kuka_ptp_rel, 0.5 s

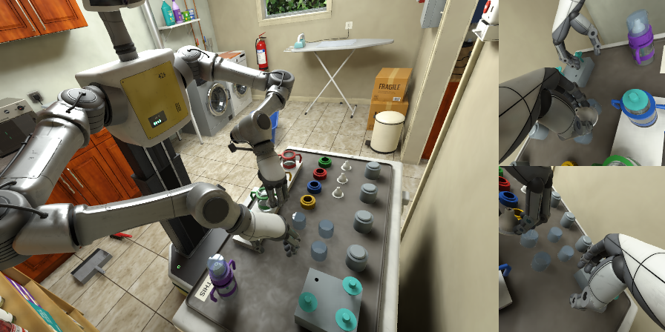R joints 59 66 -75 112 56 -41 37, 656 -225 144, -1 2 -100, 82 57 1, 50, tips 13 19 134, 24 85 136, 6 85 135, -11 86 132. L joints 66 31 -78 111 37 -65 59, 586 -81 148, 1 0 -100, -75 66 -1, 21, tips 15 -30 134, 25 -68 135, 6 -68 135, -11 -63 132. Torso joints 824. Base. Camera 841 -505 658, -48 64 -60, 85 49 -16

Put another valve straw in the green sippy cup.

R: PTP_REL {A1 0.48, A2 -7.77, A3 2.89, A4 -17.23, A5 -6.23, A6 -8.48, A7 16.31}
R: GRIP(52.8)
L: PTP_REL {A1 1.65, A2 -5.04, A3 -2.11, A4 2.86, A5 0.47, A6 0.40, A7 -3.07}
L: GRIP(6.8)
L: SET_thumb({thumb_x -0.1, thumb_y 1.3, thumb_z 0.6})
SET_torso({t1 0.9})
